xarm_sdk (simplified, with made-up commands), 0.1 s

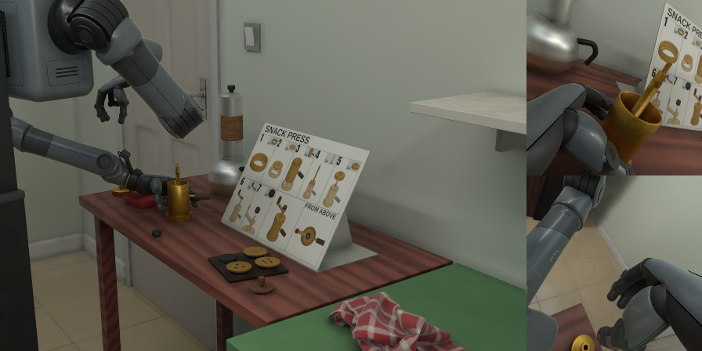R 380 143 252, 3 8 -100, -31 95 7, 37, tips 17 20 123, 26 74 124, 6 74 125, -13 40 66. L 391 -106 42, -19 -86 -47, -98 21 0, 90, tips 17 6 124, 28 -100 125, 6 -100 125, -13 -41 66. Base. Camera -830 -1445 616, 74 62 -27, 65 -76 0
right.set_servo_cartesian([379.7, 142.9, 252.2, 176.2, 2.9, -162.0])
right.set_gripper_position(328)
right.move_thumb(16.9, 20.4, 123.5)
right.move_index(26.0, 73.9, 124.3)
right.move_middle(5.6, 73.8, 124.7)
right.move_ring(-13.1, 40.4, 66.2)
left.set_servo_cartesian([390.5, -106.5, 42.4, 179.7, -61.9, -101.8])
left.set_gripper_position(798)
left.move_thumb(16.6, 6.4, 123.8)
left.move_index(28.5, -100.3, 125.0)
left.move_middle(5.6, -100.1, 124.6)
left.move_ring(-13.1, -40.6, 66.5)
base.move(0.0, 0.0, 0.0)

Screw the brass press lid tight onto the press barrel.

right.set_servo_cartesian([388.9, 150.5, 225.1, 176.9, 2.7, -161.0])
right.set_gripper_position(574)
right.move_thumb(16.9, 4.4, 123.5)
right.move_index(27.0, 88.9, 124.3)
right.move_middle(5.6, 88.8, 124.7)
right.move_ring(-13.2, 40.4, 66.3)
left.set_servo_cartesian([390.6, -106.4, 42.2, 179.7, -61.9, -101.8])
left.set_gripper_position(795)
left.move_thumb(16.7, 6.5, 124.0)
left.move_index(28.9, -100.1, 125.1)
left.move_middle(5.6, -99.9, 124.6)
left.move_ring(-13.3, -40.5, 66.6)
